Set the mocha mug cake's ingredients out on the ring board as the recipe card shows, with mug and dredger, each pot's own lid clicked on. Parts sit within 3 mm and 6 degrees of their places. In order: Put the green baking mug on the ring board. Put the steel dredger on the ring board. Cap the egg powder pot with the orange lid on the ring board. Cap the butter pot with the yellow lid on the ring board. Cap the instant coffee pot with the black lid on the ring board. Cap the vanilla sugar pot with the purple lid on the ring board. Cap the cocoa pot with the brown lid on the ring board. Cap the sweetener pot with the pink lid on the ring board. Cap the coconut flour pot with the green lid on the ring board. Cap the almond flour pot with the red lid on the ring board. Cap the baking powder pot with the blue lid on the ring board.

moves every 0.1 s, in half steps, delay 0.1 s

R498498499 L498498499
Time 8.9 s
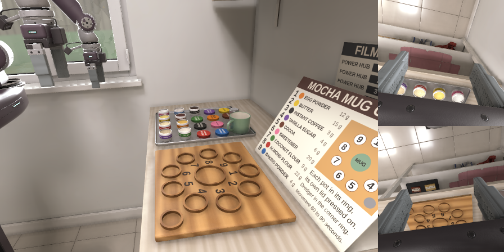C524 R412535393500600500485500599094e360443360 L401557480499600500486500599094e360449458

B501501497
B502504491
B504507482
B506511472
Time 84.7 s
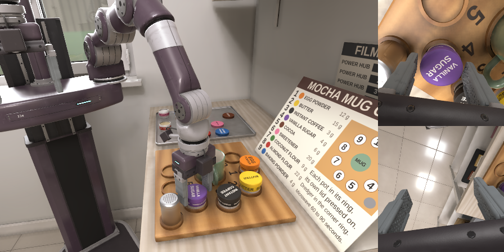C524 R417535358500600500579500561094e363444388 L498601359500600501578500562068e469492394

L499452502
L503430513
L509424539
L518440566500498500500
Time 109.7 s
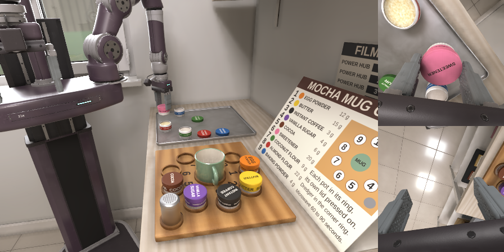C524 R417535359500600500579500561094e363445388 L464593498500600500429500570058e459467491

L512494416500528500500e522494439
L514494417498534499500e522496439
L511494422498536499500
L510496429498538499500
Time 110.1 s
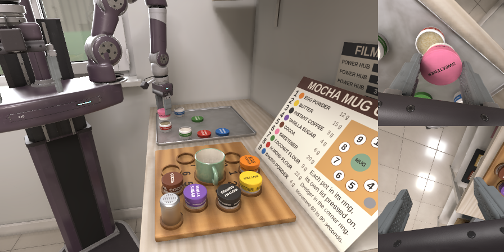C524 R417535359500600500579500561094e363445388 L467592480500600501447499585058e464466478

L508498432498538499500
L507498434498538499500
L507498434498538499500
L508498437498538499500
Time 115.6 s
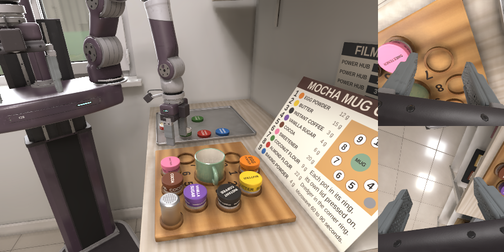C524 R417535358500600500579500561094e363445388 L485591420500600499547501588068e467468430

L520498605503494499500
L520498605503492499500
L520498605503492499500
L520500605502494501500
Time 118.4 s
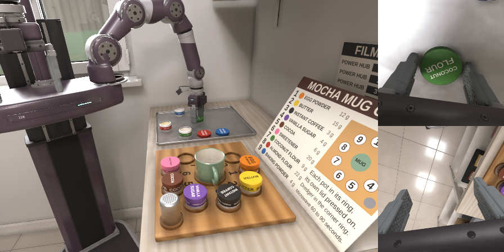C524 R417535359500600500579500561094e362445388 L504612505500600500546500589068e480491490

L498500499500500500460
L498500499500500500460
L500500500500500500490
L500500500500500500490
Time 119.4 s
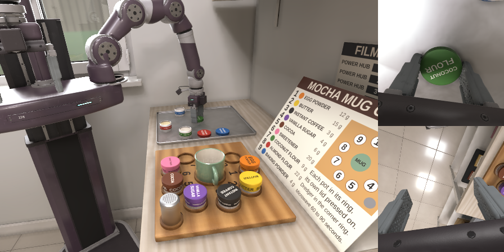C524 R417535359500600500579500561094e362445388 L504612505500600500546500589058e480491490

L493454483
L484444458499498502500
L476446434499496502500
L472458418
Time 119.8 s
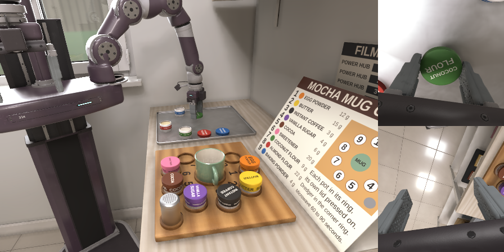C524 R417535359500600500579500561094e362445388 L502602498500600500545500589058e477480483

L472474411
L471486408
L468492409499504502500
L468494409499506502500
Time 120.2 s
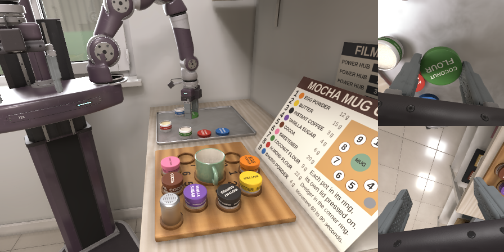C524 R417535359500600500579500561094e362445388 L495598479500600501545499589058e476474470

L469496412498506499500
L474498428498506499500
L480500447497506501500
L490500472
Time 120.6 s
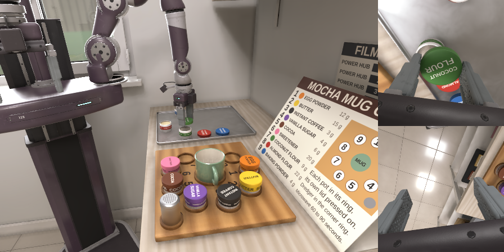C524 R417535358500600500579500561094e363445388 L490597462500600501549499587058e476472459

L496498491500502500500
hold
L498498499
hold
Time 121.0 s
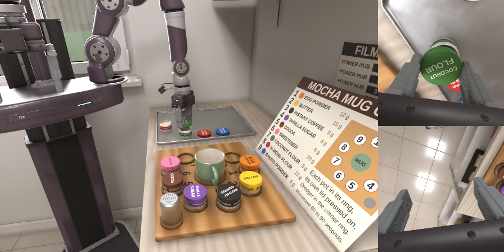C524 R417535359500600500579500561094e363445388 L489597460500600500550500586058e476472458

hold
hold
hold
L499518506
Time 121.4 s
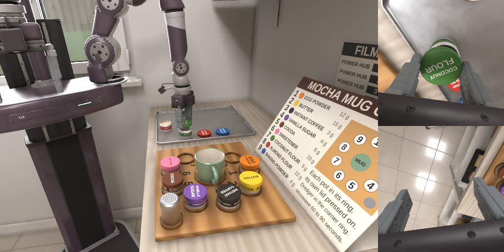C524 R417535359500600500579500561094e363445388 L489597460500600500550500586058e476472458

L500534509
L499534506
L499524502
L498518499
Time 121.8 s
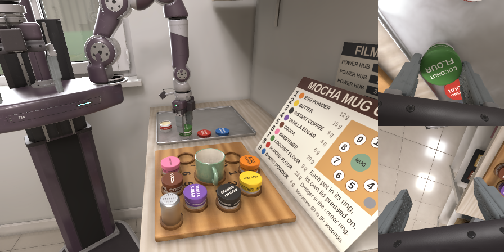C524 R418535359500600500579500561094e362445388 L490604461500600500550500586058e480479460

L496516498500500500500
L496516498
hold
hold
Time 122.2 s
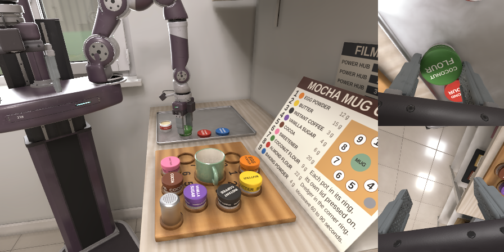C524 R417535359500600500579500561094e363445388 L490605461501600500550500586058e480479460

L496516498
L497512496
L497486487
L498458474500502500500
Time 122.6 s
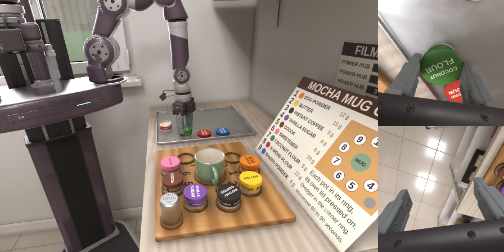C524 R417535359500600500579500561094e362445388 L489604460500600500550500586058e479478459

L501446446500504500500
L498456420500504500500
L498472407500504500500
L499484401499504502500
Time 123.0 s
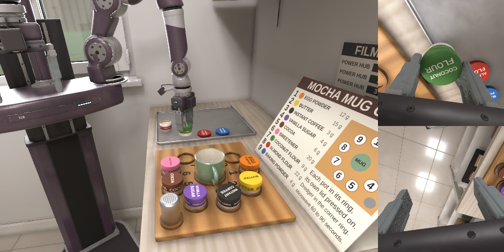C524 R417535358500600500579500561094e362445388 L490595445501600501553499585058e473471447

L500494399497504501500
L500498399
L499500401
L499502405497498501500
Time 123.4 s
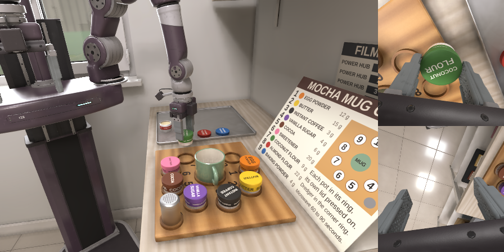C524 R417535359500600500579500561094e363445388 L490595424500600501554499584058e471471431

L498506425497496501500
L498508447
L499504472498498499500
hold
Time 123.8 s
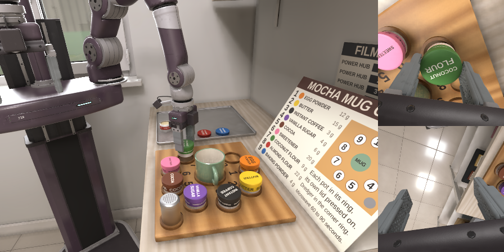C524 R417535358500600500579500561094e362445388 L490596412500600501552500585058e470474424

hold
hold
hold
L498510499
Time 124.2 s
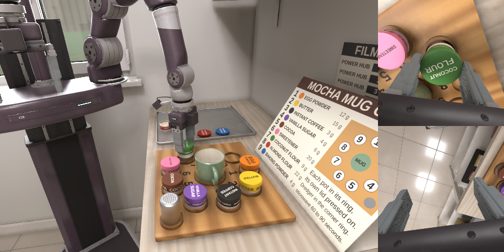C524 R417535358500600500579500561094e362445388 L490596412500600500552500585058e470474424

L498522499
L498522499
L497516501
L496508503
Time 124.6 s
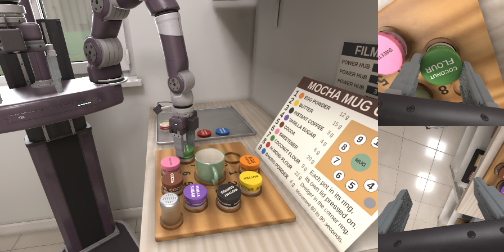C524 R417535358500600500579500561094e362445388 L491601411500600500552500585058e473478422

hold
hold
hold
L499498502
hold
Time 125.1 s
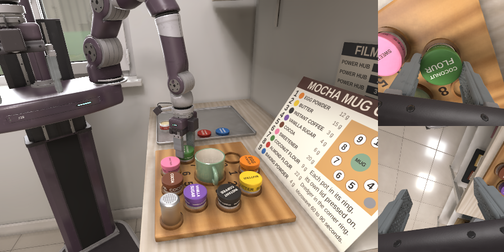C524 R417535358500600500579500561094e363445388 L491601411500600500552500585058e473478422

hold
hold
L497498501500500500510
hold
hold
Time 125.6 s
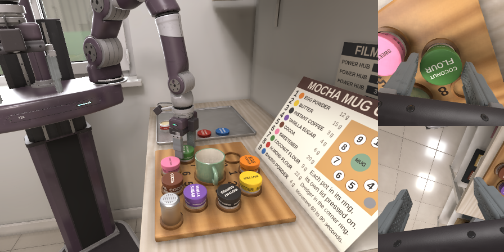C524 R417535358500600500579500561094e363445388 L491601411500600500552500585068e473478422

hold
L497488501
L497462501
L503448515500502500500
L515456550500504500500
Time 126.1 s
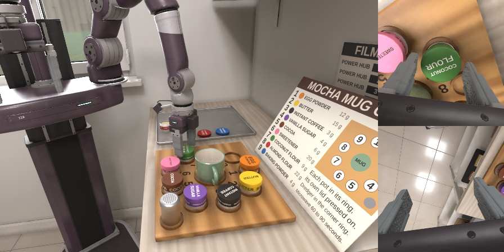C524 R417535358500600500579500561094e362445388 L491596412500600500552500585068e470473425

L527472579500506500500
L533486593500508500500
L535496599502508501500
L535500599503508499500
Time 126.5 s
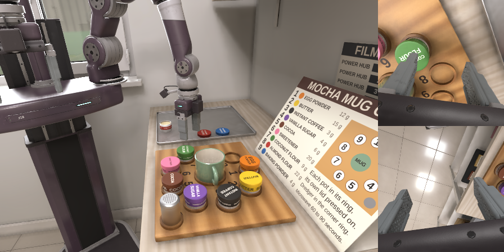C524 R417535359500600500579500561094e363445388 L497591429500600499556501583068e473470439

L535500599503508499500
L532498600501508498500
L533502598501510498500
L530512594503512499500
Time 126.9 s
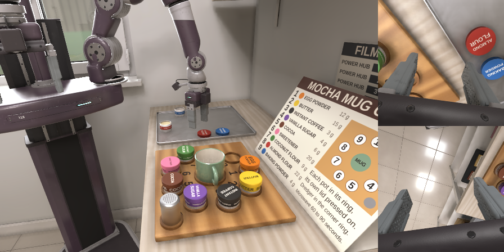C524 R417535358500600500579500561094e362445388 L505591450500600499562501579068e477471453

L526526576503510499500
L512540542503506499500
L503542513
L497522501
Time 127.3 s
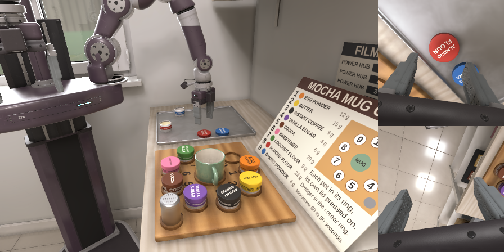C524 R417535359500600500579500561094e362445388 L509598463499600499566501575068e482478460

L496504498
hold
hold
L500504504500508500500
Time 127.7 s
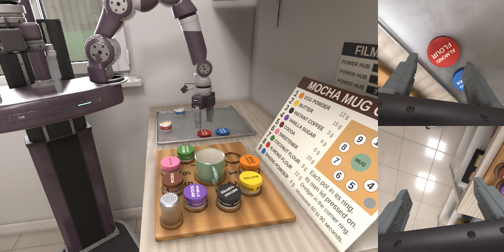C524 R417535359500600500579500561094e362445388 L509599463500600500566500575068e482479460

L499512506500514500500
L498530504501512498500
L496544503501508498500
L497548501
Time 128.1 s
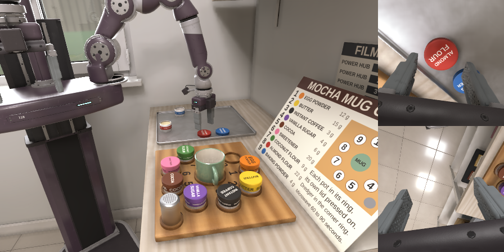C524 R417535359500600500579500561094e362445388 L510605464500600500572500569068e485484461

L497540501500502500500
L497522501
hold
L498500499501500498460
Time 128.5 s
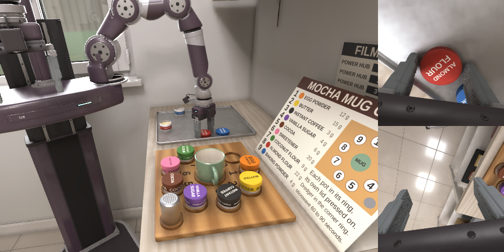C524 R417535359500600500579500561094e362445388 L510612464500600500573500568068e488489461

L498500499500500500460
L500500500500500500460
L497500501501500498490
L497500501501500498490
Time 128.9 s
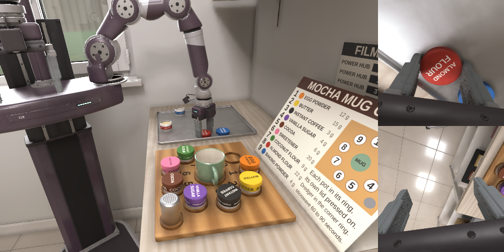C524 R417535359500600500579500561094e363445388 L510612464500600500573500568058e488489461

L497500501500500500490
hold
hold
hold
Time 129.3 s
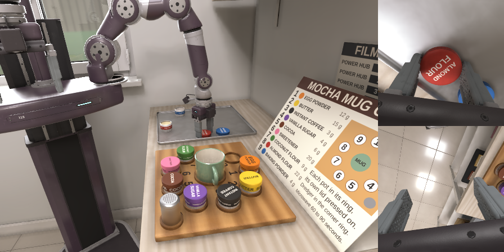C524 R417535359500600500579500561094e363445388 L510612464500600500573500568058e488489461

hold
L492476503
L482454504501502498500
L460444513500504500500
L437446522499506502500
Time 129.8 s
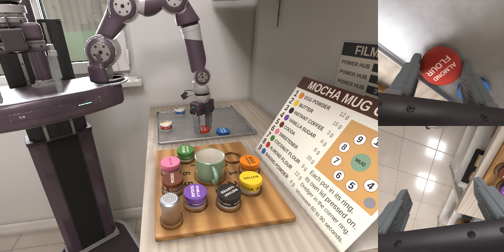C524 R418535359500600500579500561094e362445388 L506604465501600500574499567058e483481462

L422458525500508500500
L414472528500506500500
L410482530501504503500
L409488532
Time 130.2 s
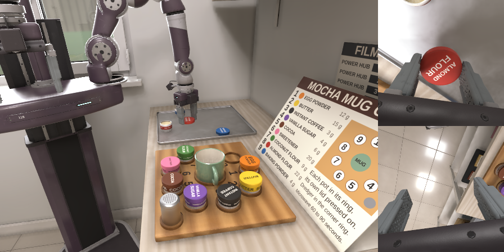C524 R417535359500600500579500561094e363445388 L488597471501600500577499564058e473473467

L410494530500498500500e454490533
L412498527500496500500e456494533
L428498521499494502500e467496530
L451496517501494503500e475496523
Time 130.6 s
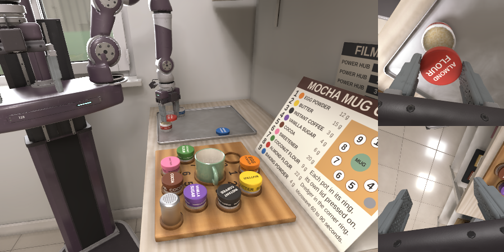C524 R417535359500600500579500561094e363444387 L470597477501600500576500566058e465471475

L473498509e486498511
Le496500503
hold
hold
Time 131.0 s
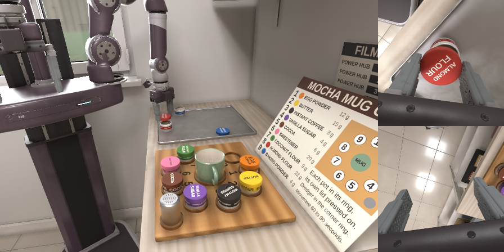C524 R417535359500600500579500561094e363444387 L467597478500600500575500566058e463471476

L500518504
L503536508
L502534505
L499526502
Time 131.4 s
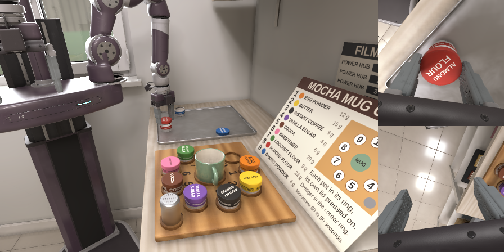C524 R417535359500600500579500561094e363444387 L467603479500600500575500567058e467476479

L498520499
L498516499
L498516499
hold
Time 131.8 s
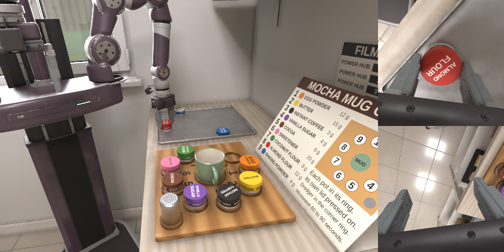C524 R417535358500600500579500561094e363444387 L467605479500600500575499566058e468479480

hold
hold
L506486488500502500500
L517458475500504500500
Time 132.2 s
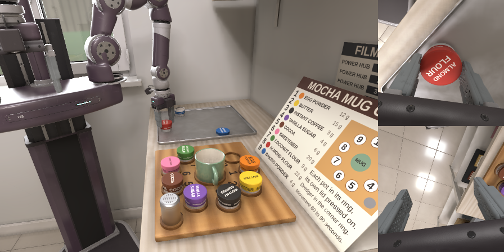C524 R417535359500600500579500561094e363444387 L468604478500600500575499566058e468478478

Re500500500 L535448453500510500500e503450441
Re500502500 L546456429498514499500e527460431
Re500504500 L554472417498512499500e538476425
Re500502500 L558484418498510499500e536488426
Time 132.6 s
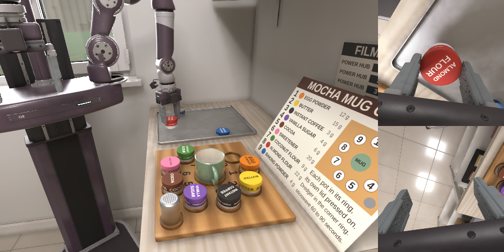C524 R417535359500600500579500561094e362445388 L477595465500600501580499560058e472469463

Re500502500 L556492417e529496427
Re500502500 L556494417e523500429
L559494416
L562492415500496500500e500506435
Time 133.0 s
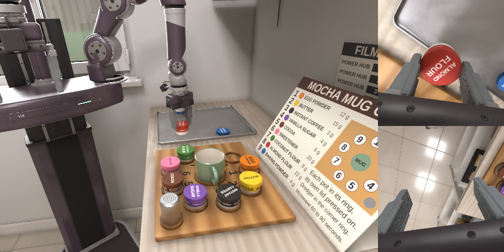C524 R417535359500600500579500561094e362445388 L490595447500600500582500558058e480469448

L560494414500492500500e493510440
L558496413498490499500e504516444
L556500414498486499500
L555502420498484499500
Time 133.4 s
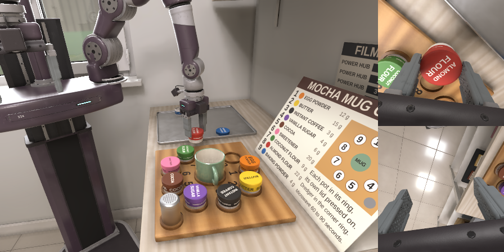C524 R417535358500600500579500561094e362445388 L503595428500600501577500564058e480473435

L543504434498486499500
L531506453498490499500
L515502476
hold
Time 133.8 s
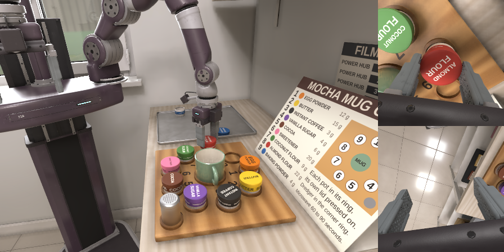C524 R418535358500600500579500561094e362445388 L510597418499600501572500570058e482477429

L498496499
hold
hold
hold
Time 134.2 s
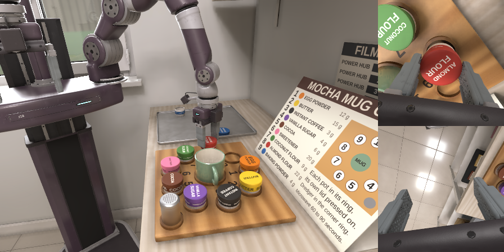C524 R417535359500600500579500561094e362445388 L510596418500600500572500570058e482477429

L499510502
L499522502
L497522501
L497516501
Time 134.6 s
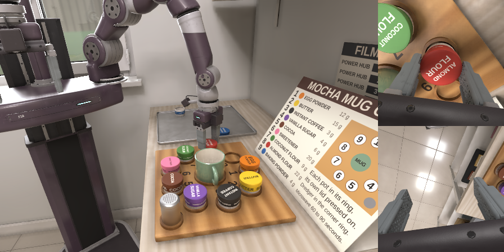C524 R417535359500600500579500561094e362445388 L510600418500600500572500570058e484480428

L497508501
hold
hold
hold
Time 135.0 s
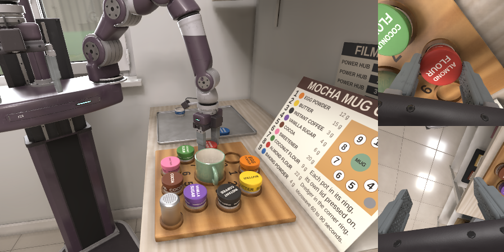C524 R417535358500600500579500561094e363445387 L510601418500600501572500570058e484481428

L499498502
hold
hold
hold
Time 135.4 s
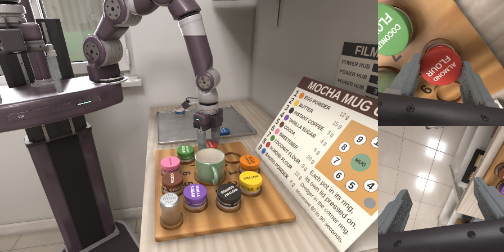C524 R417535358500600500579500561094e363445388 L511601418500600500572500570058e484481428

L497498501
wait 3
L497498501500500500510
hold
hold
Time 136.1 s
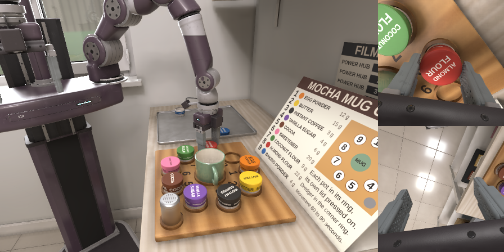C524 R417535359500600500579500561094e362445388 L510601418500600500572500570068e484481428

hold
L497492501
L497468501
L501450507
L512452538
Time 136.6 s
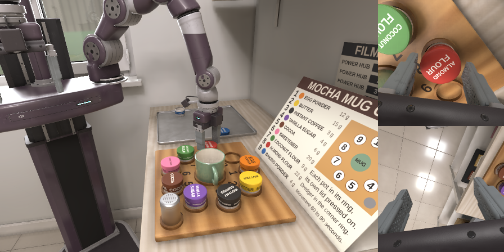C524 R418535358500600500579500561094e363445388 L511597418500600500572500570068e482476430

L523466568500498500500
L532484586
L535496594
L535500594
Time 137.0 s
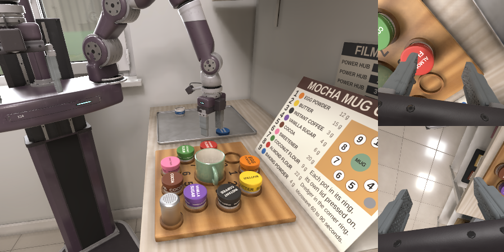C524 R417535359500600500579500561094e363445388 L516591433500600500571500570068e484474442

L535498594501500498500
L535498594
L532502595503502499500
L530512590503504499500
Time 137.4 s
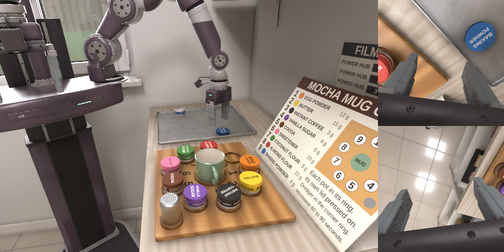C524 R417535359500600500579500561094e362445388 L525591453500600499571501570068e487477455

L527524575
L516538544501502498500
L503542515
L497526501
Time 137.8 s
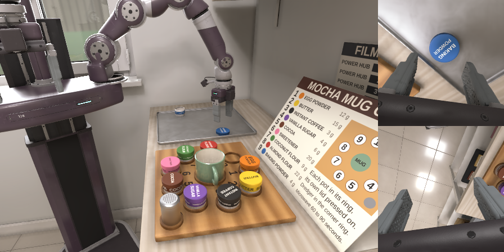C524 R417535359500600500579500561094e362445388 L530597466500600499573501569068e491484462

hold
hold
L497498501
hold
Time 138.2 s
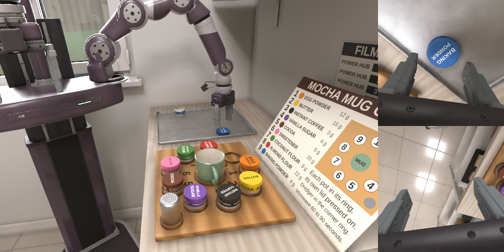C524 R417535359500600500579500561094e362445388 L529600466500600500573500568068e491485462

hold
L499514502
L500538504500498500500
L499552506
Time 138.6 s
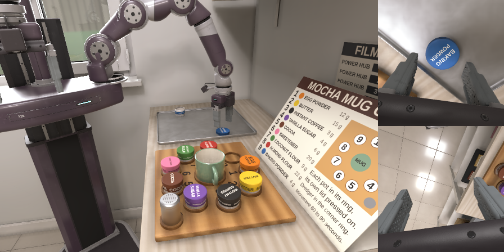C524 R417535359500600500579500561094e362445388 L530604467500600500573500569068e493488462

L498550504
L497534501
L496512500
L496500500500500500460
